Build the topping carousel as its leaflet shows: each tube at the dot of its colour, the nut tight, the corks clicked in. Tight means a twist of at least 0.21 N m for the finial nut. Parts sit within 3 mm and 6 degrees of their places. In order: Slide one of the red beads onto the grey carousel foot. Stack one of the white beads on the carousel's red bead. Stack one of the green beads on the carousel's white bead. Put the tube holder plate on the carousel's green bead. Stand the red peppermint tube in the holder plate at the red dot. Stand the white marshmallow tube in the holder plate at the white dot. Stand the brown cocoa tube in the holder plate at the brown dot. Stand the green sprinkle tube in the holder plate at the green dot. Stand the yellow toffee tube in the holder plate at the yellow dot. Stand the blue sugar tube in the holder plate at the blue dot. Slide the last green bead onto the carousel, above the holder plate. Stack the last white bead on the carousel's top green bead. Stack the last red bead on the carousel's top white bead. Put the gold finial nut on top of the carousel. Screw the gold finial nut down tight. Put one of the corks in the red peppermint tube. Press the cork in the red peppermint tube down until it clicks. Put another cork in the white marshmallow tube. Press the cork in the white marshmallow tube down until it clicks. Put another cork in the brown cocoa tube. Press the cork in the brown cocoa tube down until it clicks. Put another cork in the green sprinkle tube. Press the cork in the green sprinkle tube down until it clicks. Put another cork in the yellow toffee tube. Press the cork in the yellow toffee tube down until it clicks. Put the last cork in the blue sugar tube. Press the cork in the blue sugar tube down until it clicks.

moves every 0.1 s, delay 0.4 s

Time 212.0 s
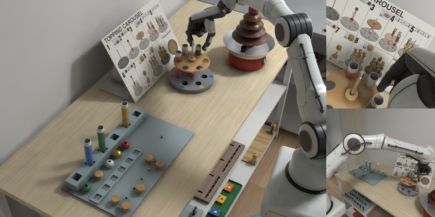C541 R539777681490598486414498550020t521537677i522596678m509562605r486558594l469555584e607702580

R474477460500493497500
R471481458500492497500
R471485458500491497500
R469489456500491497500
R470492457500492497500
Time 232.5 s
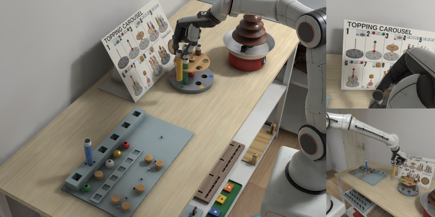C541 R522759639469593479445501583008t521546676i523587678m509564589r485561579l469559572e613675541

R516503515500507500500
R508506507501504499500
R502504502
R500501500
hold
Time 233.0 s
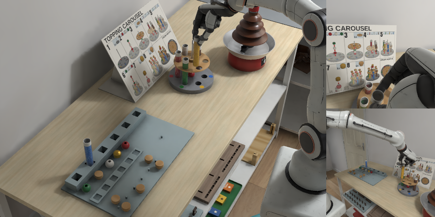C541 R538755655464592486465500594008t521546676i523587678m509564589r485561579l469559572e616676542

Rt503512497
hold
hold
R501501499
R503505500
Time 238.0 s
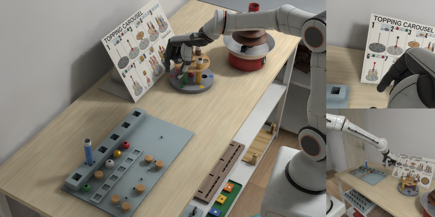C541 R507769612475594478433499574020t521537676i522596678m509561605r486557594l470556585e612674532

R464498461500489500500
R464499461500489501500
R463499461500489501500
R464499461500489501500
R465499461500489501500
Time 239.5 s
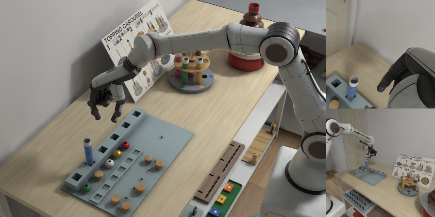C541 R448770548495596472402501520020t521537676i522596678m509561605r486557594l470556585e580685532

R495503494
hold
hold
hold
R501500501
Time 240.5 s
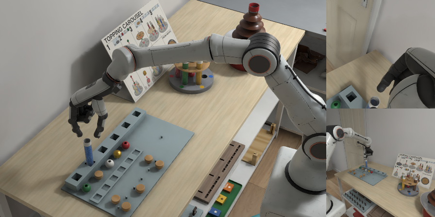C541 R438773536498596473400500510020t521537676i522596678m509561605r486557594l470556585e571691530

R498507500
R496514500
R496518500
R497516500
R499515500
R501512501
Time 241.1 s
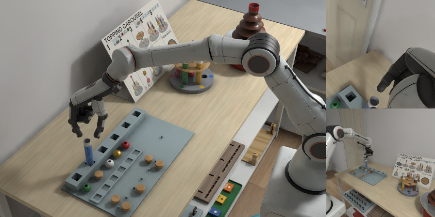C541 R437776537498596473400500510020t521537676i522596678m509561605r486557594l470556585e569693531

R502507501
hold
hold
R501499500
hold
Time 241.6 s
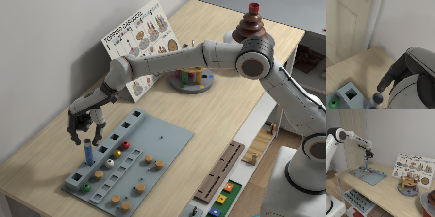C541 R436784537498596473400500510020t521537676i522596678m509561605r486557594l470556585e567695531

hold
hold
R501498500
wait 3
Rt501505500i500493500
Rt501511500i501489500
Rt500503500i500496499m500500499r500500499l501500499
Ri500497499m499500500r499500500l501500500
Rt500502499i500494499l500500499
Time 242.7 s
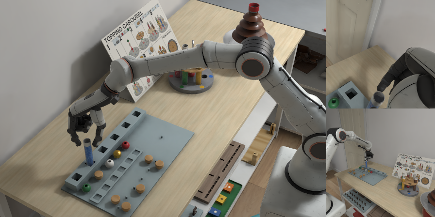C541 R436784537497596473400500510018t521538676i522594678m509561605r486557594l470556585e567695531

Rt501508498i501490498m500500496r500501497l500500497
Rt501513497i502487497r500500496l501500496
Rm500500495r500500496l501501496
R501493500t501513497m500500495r500500496l501501496
R501482500r500501496
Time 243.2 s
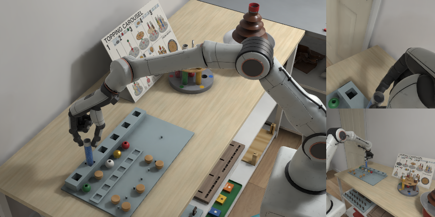C541 R436784537497596473400500510010t521543676i522586678m509562604r486557593l470556583e567695531

R501475500m500500496r500501496l500501497
R502477501t502512497m500500496r500501496l500501497
R507481506
R513484515m500500496r500501496l500501497
R522485525500501500500
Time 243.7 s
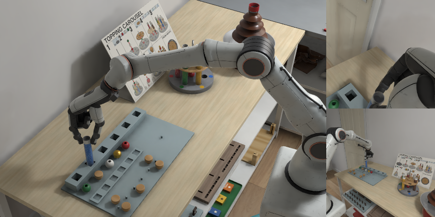C541 R436778537497596473400500510009t521544676i523585678m509562597r486557586l470557577e568694531

R530485533500502500500m500501496r499501497l500501498
R535486538
R536487540500501499500m500501498r499502499
R536489540500501499500
R536489539500501499500
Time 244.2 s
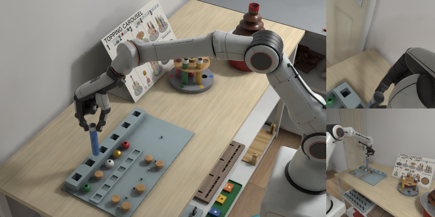C541 R445770546496596473401499512009t521544676i523585678m509563591r486559581l469559573e576688533

R537489539499502498500
R538489539
R538489539500501499500
R537489538500501499500
R537489539499502498500
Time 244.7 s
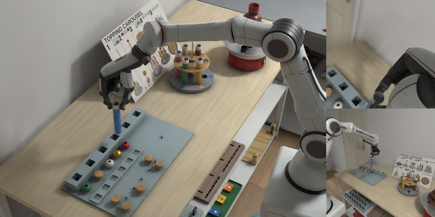C541 R464764567496596473401500515010t521544676i523585678m509564589r485560580l469559573e588682537

R536490539
R536490539500501498500t503512497r500501499
R536489539500502499500
R536488540500502499500
R535487541
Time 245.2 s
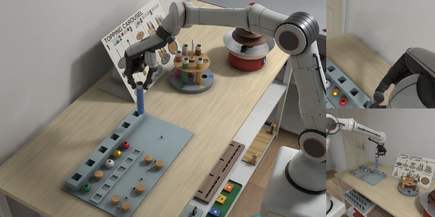C541 R484759589495596472402500518010t521544676i523585678m509564589r485560580l469559573e597679540

R533488541500501499500
R532488542
R532488542501501499500
R530487542501502500500
R530487543
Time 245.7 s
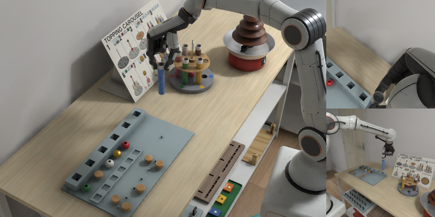C541 R502753610495596473402501521010t522544676i523585678m509564589r486561579l469559573e603680546

R530488543501501500500
R530490543501501500500
R530491544501501500500
R530494543501501500500
R531496542501502500500
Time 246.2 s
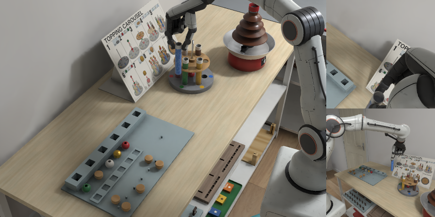C541 R518746634493596474403500524010t522544676i523585678m509564589r486561579l469559573e605684557

R532501540500502500500
R533508538499501500500
R529516532
R523522523499500500500
R515524513
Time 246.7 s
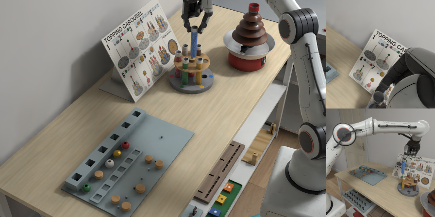C541 R535744658492597475404499526010t522544676i523585678m509564589r486561579l469559573e607695573

R509522506
R504515502
R502506499500501499500
hold
R500498499
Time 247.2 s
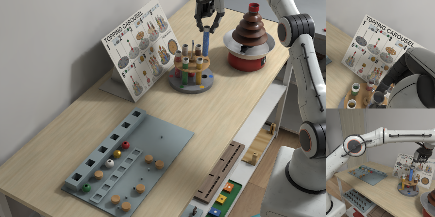C541 R546755670492596473404499526010t522544676i523585678m509564589r486561579l469559573e610704583

hold
hold
R500501498
R499504497501500500500
R499505497
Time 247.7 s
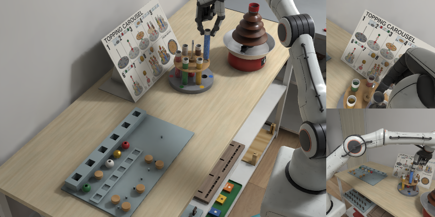C541 R546757670493596473404500527010t522544676i523585678m509564589r486561579l469559573e610704583

R500505498
R501507499
R500509499
R500515499
R500521499
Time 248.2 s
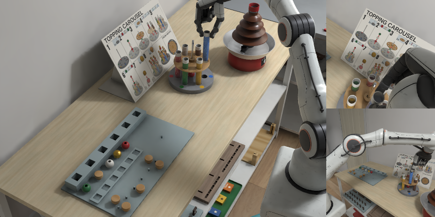C541 R546760670493596474404500527010t522544676i523585678m509564589r486561579l469559573e610703582

R501525499
R501526498
R501526498501500501500
R501524499
R501518499
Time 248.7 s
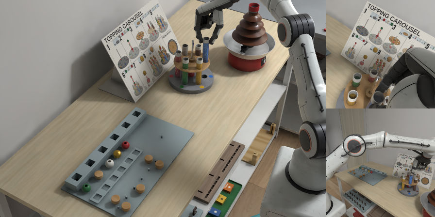C541 R546770670493596474404500527010t522544676i523585678m509564589r486561579l469559573e609704583

R501512499
R500508499
R500507499
hold
hold
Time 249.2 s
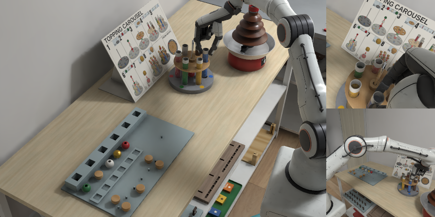C541 R546782670492596474404499527010t522544676i523585678m509564589r486561579l469559573e609705584

R501499498
hold
hold
hold
R500499499
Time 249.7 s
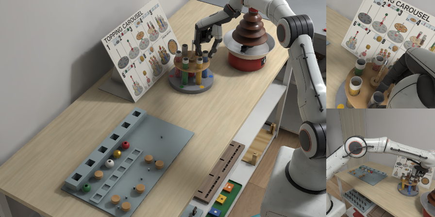C541 R546784670492596474404499527010t522544676i523585678m509564589r486561579l469559573e609705584

hold
R500499498
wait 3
Rt501506499i501494498
R500498499t500501500i500499500
Rt500499500i500501500
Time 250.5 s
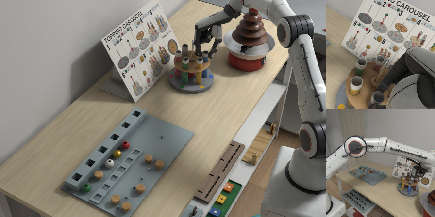C541 R546784670492596474404499527011t522543677i523586678m509564589r486561579l469559573e609705584

Rt500499500i500502500
Rt500498500i499502500
Rt500498500i499503500
Rt500493500i499508500m500499506r500500504l501498503
Rt500495500r500498505l501497505
Rt500499500m500499510r500497510l501498508
Rm500499507l500499505
R501494498m500501505r500501505
R501484498500499500500m500500503r500500503l501500502
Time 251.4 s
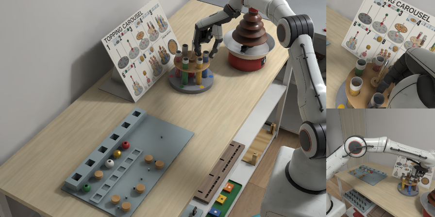C541 R546784670492596474404499527022t521536677i522594678m509563594r486560583l469557576e609705584

R502476497501497500500m499500503r500500503l501500502
R505477495503494501500m499500503l501500502
R508482492504491502500m500500503r500499502l500500502
R511487489505488503500m500500502r500499501
R511492485506485503500
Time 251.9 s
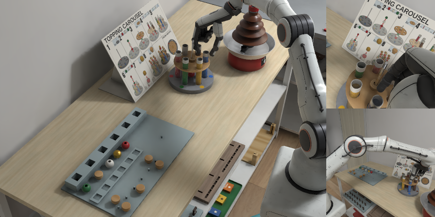C541 R546778669493596475403499525020t522537677i522596678m509562602r486558592l470556582e609704583

R511497482506484504500
R509502481506484504500
R508506480505483504500
R506509477504483504500
R503512474504483505500
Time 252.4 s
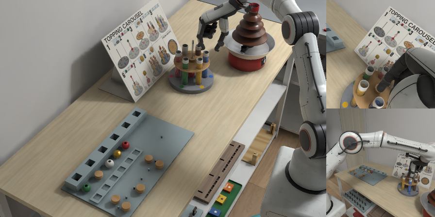C541 R551773664492598484400492502020t522537677i522596678m509562605r486557594l469556584e612699579

R498515471504483504500
R491518466503483503500
R484522462502484502500
R478523460501487501500
R474523460501489500500
